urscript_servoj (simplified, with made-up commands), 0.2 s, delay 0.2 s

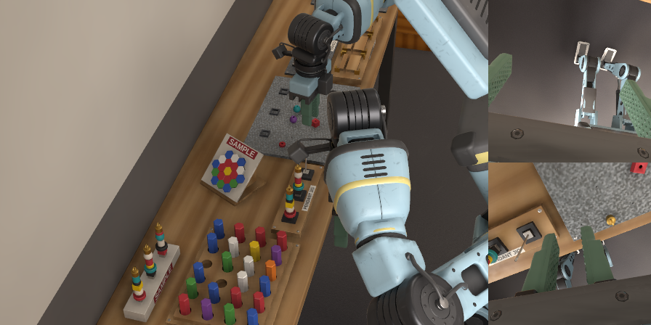R joints 133 31 -97 96 -80 88 -105, 528 -134 940, 0 0 -100, -20 -98 0, 24. L joints 149 65 -81 124 -59 111 -114, 355 293 1093, 0 0 -100, 0 -100 0, 110. Torso joints 360. Base. Camera 187 1230 2040, 26 -71 -66, -95 -30 -5
right: servoj([2.3134, 0.5406, -1.6896, 1.6726, -1.3889, 1.5412, -1.8258])
right: rq_move(200)
left: servoj([2.5988, 1.1307, -1.4074, 2.1620, -1.0218, 1.9362, -1.9863])
left: rq_move(0)
set_torso([0.360])
set_base([0.000, 0.000, 0.0000])

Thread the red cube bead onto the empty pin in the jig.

right: servoj([2.2784, 0.7337, -1.7678, 1.6955, -1.4454, 1.4723, -1.7356])
left: servoj([2.5992, 1.1307, -1.4073, 2.1608, -1.0218, 1.9373, -1.9869])
set_base([0.000, 0.000, -0.0002])
